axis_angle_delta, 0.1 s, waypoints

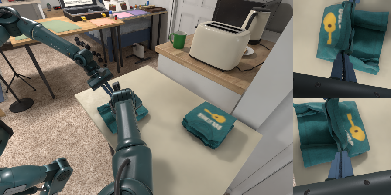R 525 -85 72, 33 39 -86, 94 -6 34, 3. L 533 64 73, 28 -44 -85, -94 5 -34, 4. Base. Camera 287 -451 553, 50 55 -67, 75 -66 3

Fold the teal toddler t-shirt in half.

right position: -1.0 0.1 -0.8; rotation: 0.03 -1.00 -0.05 4.6; gripper: 0.2
left position: -0.9 0.1 -0.8; rotation: -0.10 -0.99 -0.13 4.4; gripper: 0.2
base: 0.0 0.0 0.0
